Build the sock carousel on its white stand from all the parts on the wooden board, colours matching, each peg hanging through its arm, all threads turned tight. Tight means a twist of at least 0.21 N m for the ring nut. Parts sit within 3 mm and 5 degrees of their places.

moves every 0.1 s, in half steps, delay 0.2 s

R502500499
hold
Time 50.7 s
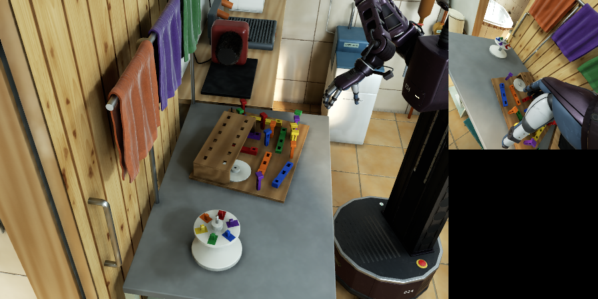C540 R597702547500600500403500477080t513490603i518589604m503590605r489590602l476588586e618637618

Ri501500500r500491501l500498501
Rm501500500r500464495l502480506
Ri502500500m502500500r502446473l505455497
Rr502456456l506448473
Rl504466460
hold
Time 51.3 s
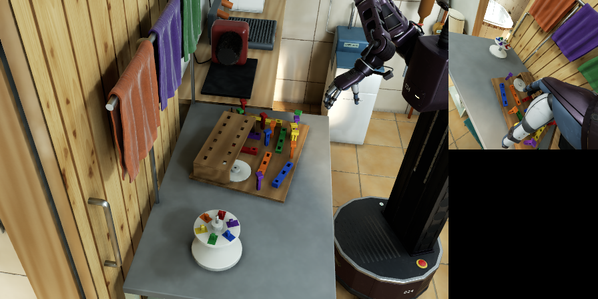C540 R596702547500600500403500477080t513490603i519589604m504590605r489554597l478567591e618637618

Rl500500487
Rr500500498l501500498
R502494499r500500498l500500498
R502482499e500482500
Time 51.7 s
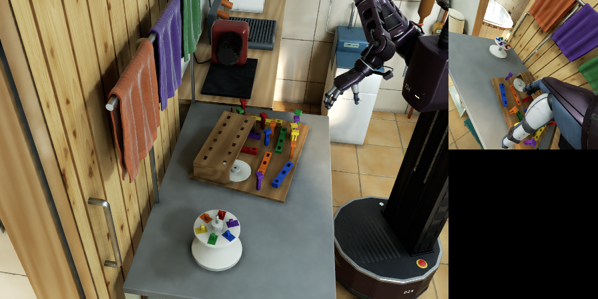C540 R596702547500600500403500477080t513489603i520589604m505590605r491533559l482532552e618637618

R502466499r500500498e500464500
R502450499e500450500
R503442498e501448502
R502440499r500500499e502448503
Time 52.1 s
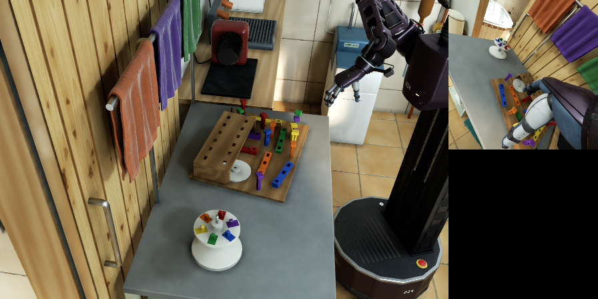C540 R596699547500600500403500477080t513489603i520589604m505590605r491533557l482532551e618634618

R502446499e501452502
R502452499e500454500
R502456499e500454500
R502460499e499456498
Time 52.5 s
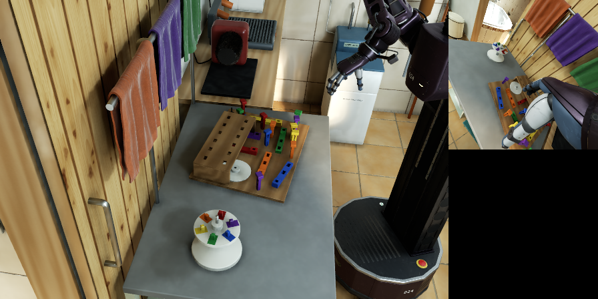C540 R596687547500600500403500477080t513489603i520589604m505590605r491533556l482532550e618622618

R502468499e498458497
R503484498
hold
R502500499
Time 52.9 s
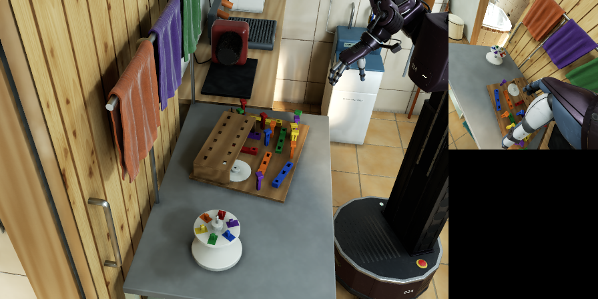C540 R596679547500600500403500477080t513489603i520589604m505590605r491533556l482532550e618614618

hold
hold
hold
B501502500
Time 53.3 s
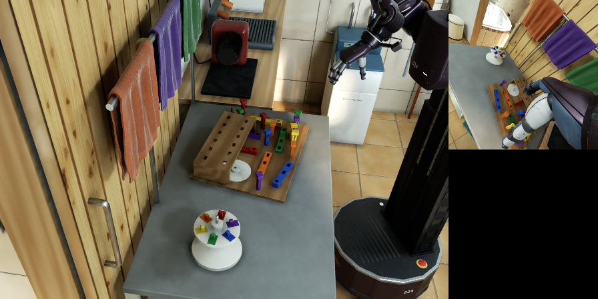C540 R596679547500600500403500477080t513489603i520589604m505590605r491533556l482532550e618615618

B504506500
B508513500
B512520500
B517528500
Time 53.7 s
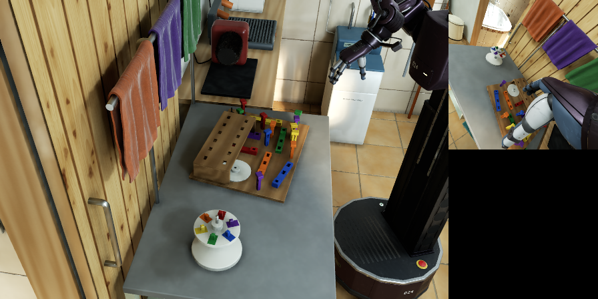C540 R596679546500600499403500477080t513489603i520589604m505590605r491533556l482532550e618615617

B521535500
B524541501
B527546501
B531551500
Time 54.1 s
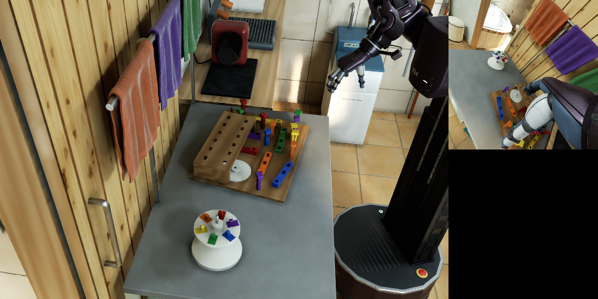C540 R592679532500600500403500477080t513489603i520589604m505590605r491533556l482532550e614615605

B534555500
B535558500
B537561501
B538563501
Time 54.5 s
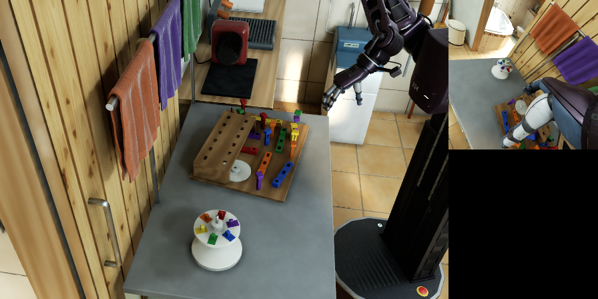C540 R584679508500600500403500477080t513489603i520589604m505590605r491533556l482532550e607615582

B539564501
B539566500
B539564500
B538563500
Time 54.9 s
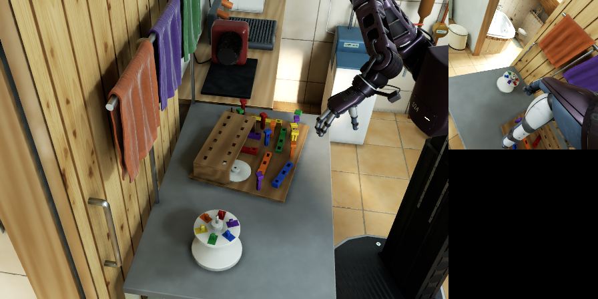C540 R574679475500600500403500476080t513489603i520589604m505590605r491533556l482532550e596614546

B537561501
B535559500
B533555500
B530549500
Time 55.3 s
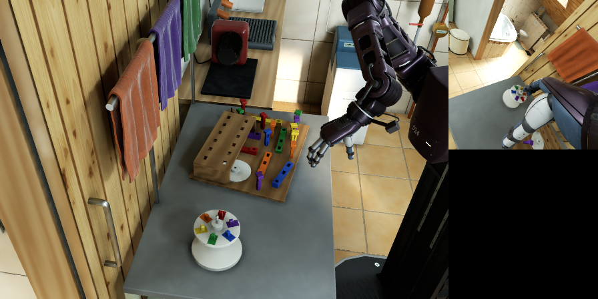C540 R565679447500600500403500476080t513489603i520589604m505590605r491533556l482532550e587614518

B527545501
B523539501
B520533500
B516526500
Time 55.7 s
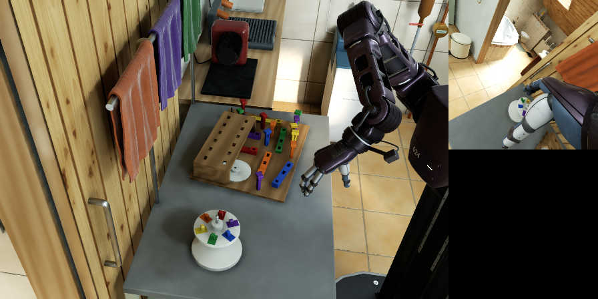C540 R559679428500600500403500476080t513489603i520589604m505590605r491533556l482532550e582614502

B512520500
B507513500
hold
hold
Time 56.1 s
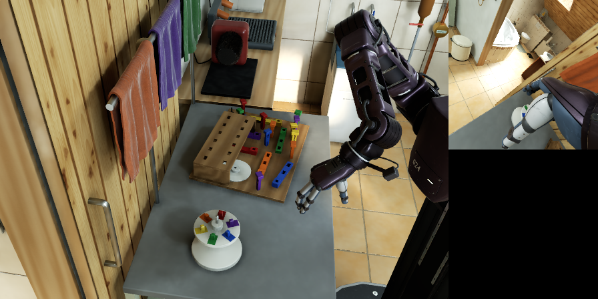C540 R556679416500600500403500476080t513489603i520589604m505590605r491533556l482532550e578614489

hold
hold
hold
hold
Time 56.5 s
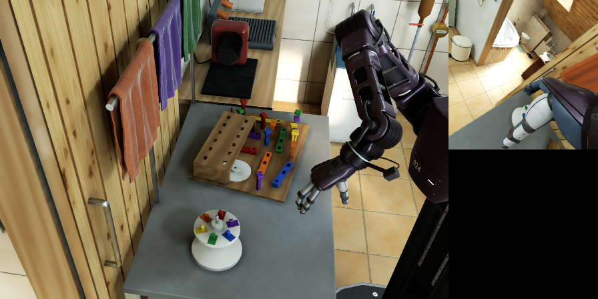C540 R556679417500600500403500476080t513489603i520589604m505590605r491533556l482532550e577614487

hold
hold
hold
hold
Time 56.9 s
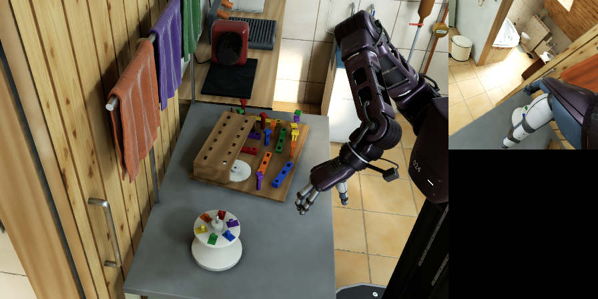C540 R556679416500600500403500476080t513489603i520589604m505590605r491533556l482532550e577614487

R498500501499498498500
R491502508495498496500e482514521
R482502516493496493500e468526539
R471506525489494490500e459540555
